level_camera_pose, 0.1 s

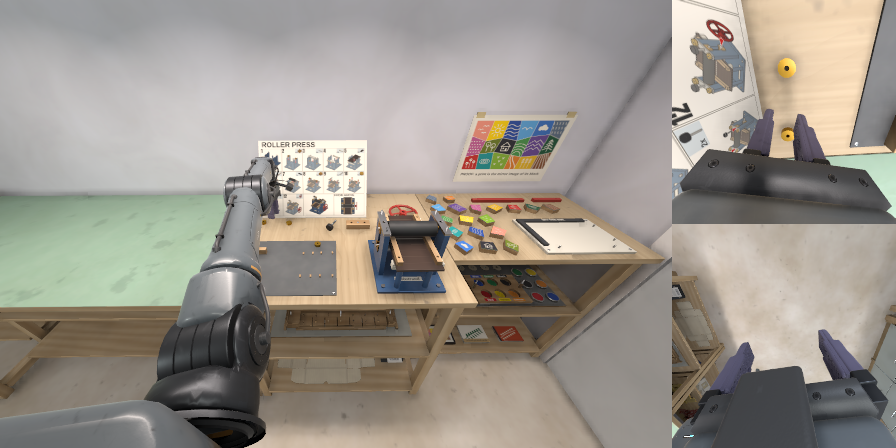R 298 343 -384, 0 100 0, 12 0 -99, 94. L -271 553 826, -1 100 0, -25 0 -97, 30. Base. Head 83 36. Camera 602, 0 59 80, 100 0 0
R574586154500600500512500401094 L432638456499600500475500403030 B500500500 E500500

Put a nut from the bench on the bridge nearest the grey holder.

R575586154500600500512500401094 L433638456500600500475500403030 B463504499
